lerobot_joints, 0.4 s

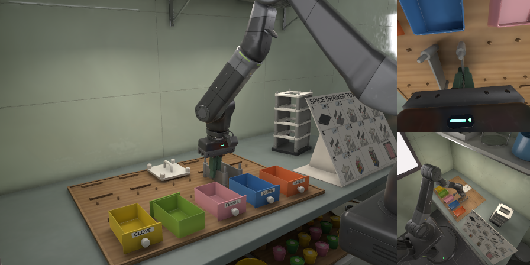R joints -18 55 84 -5 33 26, 611 95 39, 14 -1 -99, 8 100 0, 3. Torso joints 515. Base. Camera -140 702 410, 78 -57 -24, -59 -80 -3
{"j1.pos": -17.5, "j2.pos": 55.0, "j3.pos": 84.5, "j4.pos": -4.9, "j5.pos": 33.2, "j6.pos": 26.1, "grip.pos": 3, "t1.pos": 515.4, "forward.pos": 0.0, "left.pos": 0.0, "turn_left.pos": 0.0}

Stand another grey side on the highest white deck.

{"j1.pos": -15.6, "j2.pos": 48.5, "j3.pos": 84.3, "j4.pos": -4.4, "j5.pos": 39.9, "j6.pos": 25.6, "grip.pos": 0, "t1.pos": 515.4, "forward.pos": 0.0, "left.pos": 0.0, "turn_left.pos": 0.0}
